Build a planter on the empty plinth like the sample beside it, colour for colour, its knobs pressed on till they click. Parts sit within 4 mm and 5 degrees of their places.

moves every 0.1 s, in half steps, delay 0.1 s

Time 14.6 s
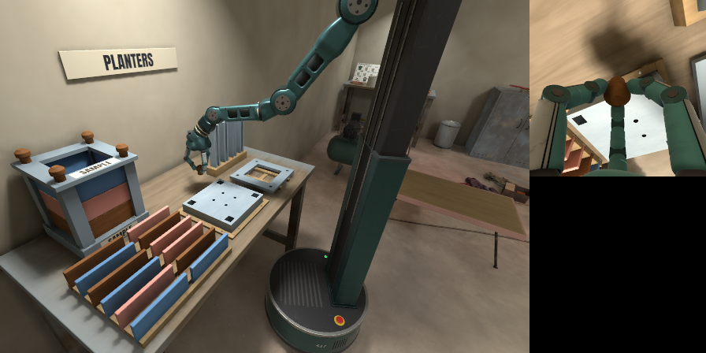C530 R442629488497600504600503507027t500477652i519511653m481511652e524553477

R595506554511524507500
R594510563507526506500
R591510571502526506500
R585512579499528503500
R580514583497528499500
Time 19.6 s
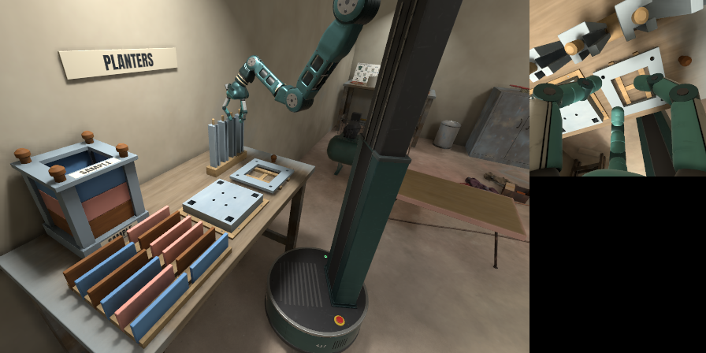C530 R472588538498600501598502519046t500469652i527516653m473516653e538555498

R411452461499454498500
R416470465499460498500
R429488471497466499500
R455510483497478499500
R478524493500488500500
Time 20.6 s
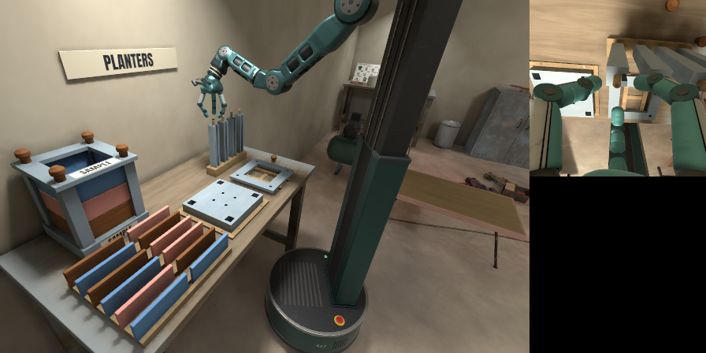C530 R449583529500600500582500557046t500469652i527516653m473516653e517541503

R499532498t500505500i495497500
R500534500t500505500i495497500m505497500
R500530500t500505500i495497500m505497500
R500522500t500505500i495497500m505497500
Rt500505500i495497500m505497500
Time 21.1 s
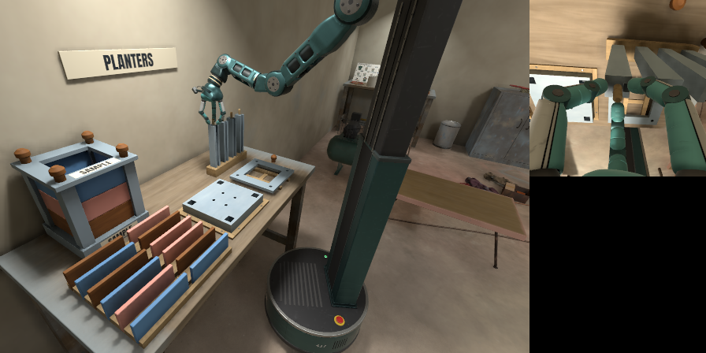C530 R449591528500600500582500557028t500478652i519511653m481511653e518542502

R500504500t500505500i495497500m505497500
Rt500505500i495497500m505497500
Rt500505500i495497500m501500500
Rt500505500i495497500
Rt500505500i495497500
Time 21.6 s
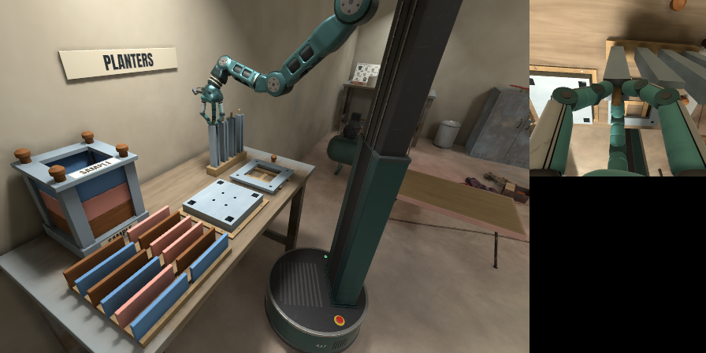C530 R448592529500600500582500557014t500485652i512507653m486508653e518542502

Rt500503500i495497500
Rt500499500i495497500
Rt500511494i486492491m515491492
Rt500523486i475485479m528484480
Rt500528482i473484474m532482475
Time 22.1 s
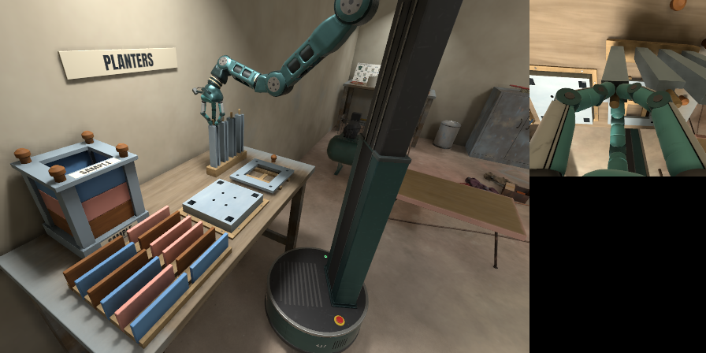C530 R449592528500600500582500557006t500488652i506503652m487508652e518542502

Rt500526483i474485476m530482476
Ri475485478
Rt500521487i481488484m525485482
Ri481488484m525484482
R500496500i481488484m525484482
R500480500i481488484m525484481
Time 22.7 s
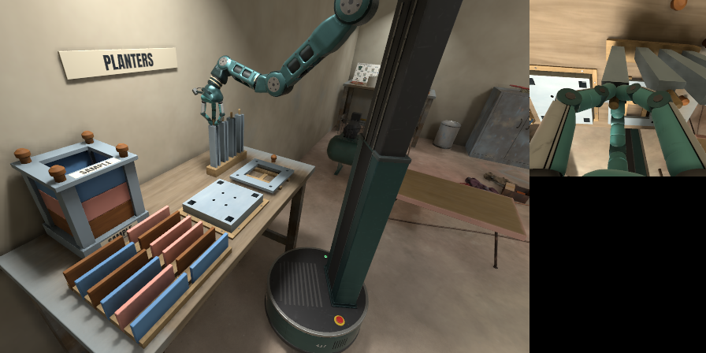C530 R449592528500600500582500557004t500489651i504503650m487507651e518542502

R499460498i481488484m525484481
R498448494t500524485i478486481m528482478
R498448484t500521487i481488484m525483481
R497458452t500522486i480487483m526482480
R494472417t500525484i477485479m529480476
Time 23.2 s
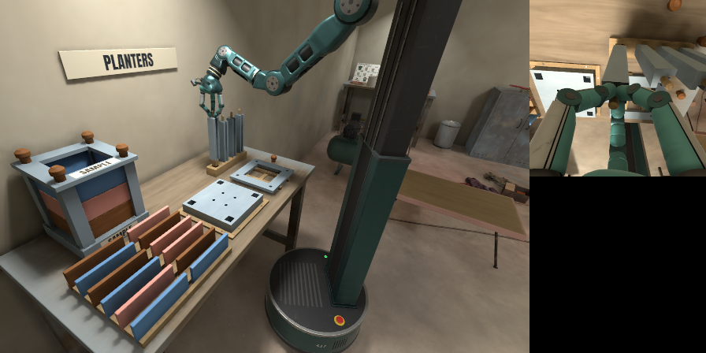C530 R448581526500600500582500557004t500489651i504503650m487507651e517541502

R491484390t500528481i474484475m532479472
R488490378t499529480i473483474m533478470
R488492376i473483474m533478470
R489492376i473483474m533477470
R490494378i473483474m533477470
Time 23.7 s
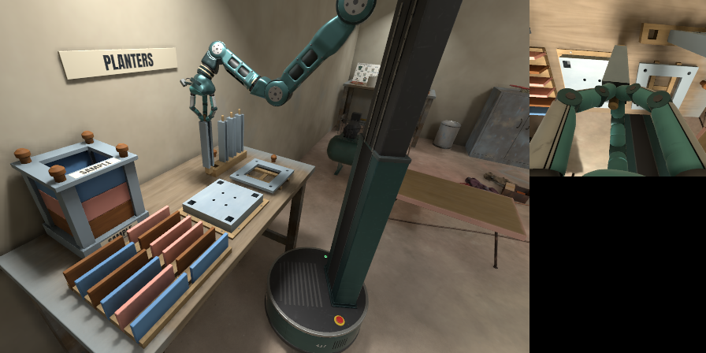C530 R445578495500600501582500557003t500490651i504502650m487507651e517547488

R489496376t499529480i473483475m533477470
R489496376t499529480i473483475m533477470
R488496378t499529480i474483475m533477470
R488500389t499529480i474483475m533477470
R492504405t499528480i474483475m533476470
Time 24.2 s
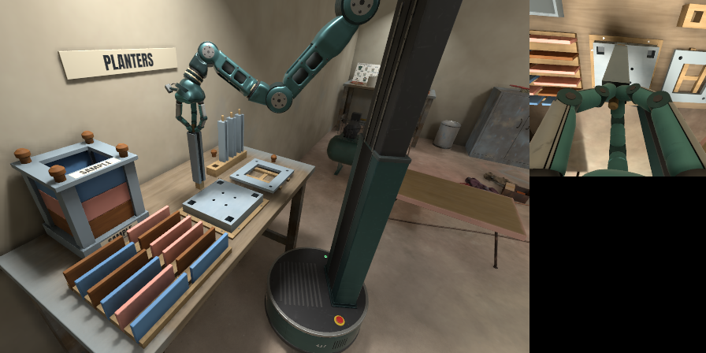C530 R442577461500600501582500557003t500490651i504502650m487507651e516549472

R495508431t499529480i474483475m533476470
R496512455t499529479i474483475m533476469
R498512477t499529479i474483475m533476469
R500510494t499528480i474483476m533476469
R500506500t499528480i474483476m533476469
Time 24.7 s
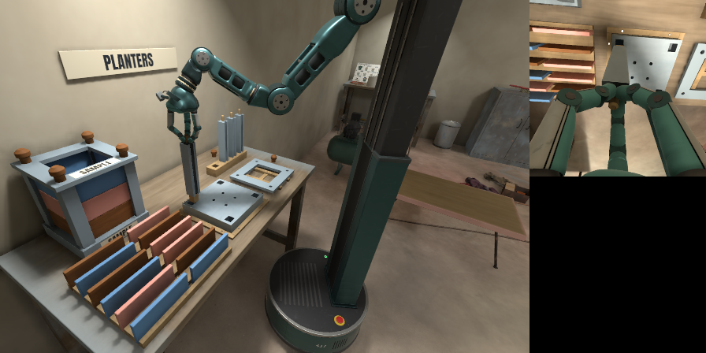C530 R441580446500600500582500557003t500490651i504502650m487507651e516548464

Rt499528480i475483476m533476469
Rt499528480i475483476m533476469
Rt499528480i475483476m533476469
Rt499528480i475483477m533475469
R497500503t499528480i475483477m533475469
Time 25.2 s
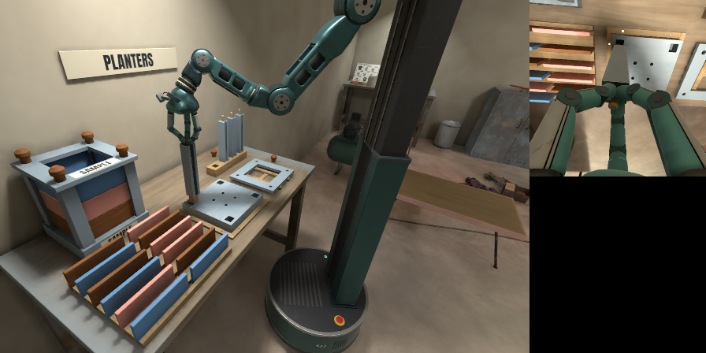C530 R441580446500600500582500557003t500490651i504502650m487507651e516548464

R493502505t499528480i475483477m533475469
R491502504t499529479i476483477m533475468
R489502504t499528480i476483478m533475469
R489502504t499528480i476483478m533475469
R494504502t499528480i476483478m533475468
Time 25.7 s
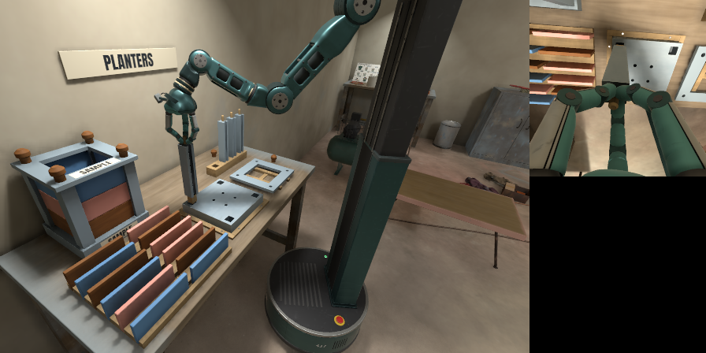C530 R439581447500600500582500557003t500490651i504502650m487507651e515547464

R500506500t499528480i476484478m533475468
R502510499t499528480i476484478m533475468
R500510500t499528480i476484478m533475468
R501510502t499528480i477484479m533475468
R500508504t499528480i477484479m533474468
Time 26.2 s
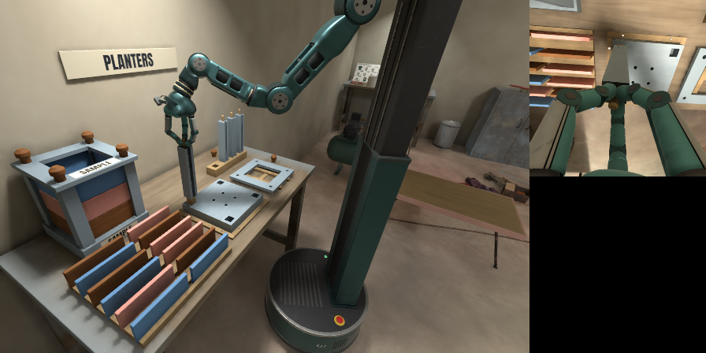C530 R438584448500600500582500557003t500490651i504502650m487507651e515548464

R498506507t499528480i477484479m533474468
R499506509t499528480i477484479m533474468
R499506509t499529480i477484480m533474468
R499506509t499529480i477484480m533474468
R499506509t499529480i477484480m533474468
